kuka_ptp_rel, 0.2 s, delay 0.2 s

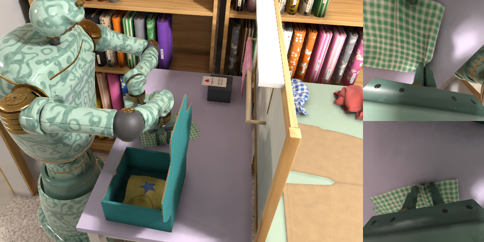R joints 102 3 -113 91 -113 79 134, 439 35 15, 0 0 -100, -92 -38 0, 31. L joints 66 41 -82 138 96 -117 64, 324 127 22, 6 -5 -100, -93 -38 -3, 4. Torso joints 250. Base. Camera 663 -865 944, -12 74 -66, 99 16 0

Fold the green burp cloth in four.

R: PTP_REL {A1 0.83, A2 0.64, A3 0.48, A4 1.97, A5 -0.42, A6 0.33, A7 1.68}
R: GRIP(36.4)
L: PTP_REL {A1 -0.04, A2 0.03, A3 0.04, A4 -0.05, A5 -0.03, A6 0.05, A7 -0.11}
L: GRIP(1.1)
